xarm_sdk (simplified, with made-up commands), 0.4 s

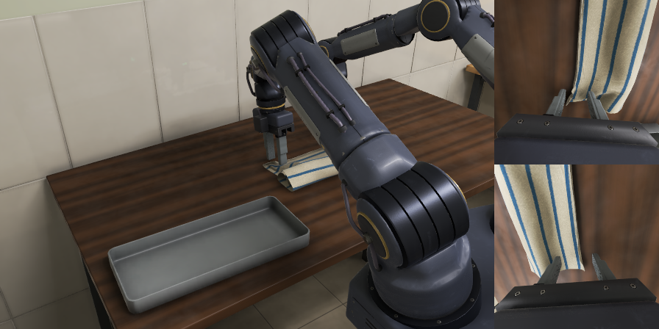R 597 -105 31, -18 -1 -98, 98 6 -18, 60. L 585 89 29, -18 -1 -98, -98 -6 18, 42. Base. Camera -273 611 603, 77 -39 -51, -47 -88 -3
right.set_servo_cartesian([597.0, -104.9, 30.6, -169.4, -0.1, 93.3])
right.set_gripper_position(463)
left.set_servo_cartesian([585.4, 89.2, 29.3, 169.8, 0.0, -86.7])
left.set_gripper_position(324)
base.move(0.0, 0.0, 0.0)

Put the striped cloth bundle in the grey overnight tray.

right.set_servo_cartesian([599.8, -121.9, 59.9, -174.3, 0.1, 93.3])
left.set_servo_cartesian([587.4, 84.3, 52.6, 173.6, 0.0, -86.7])
left.set_gripper_position(646)
base.move(-0.1, 0.0, 0.0)
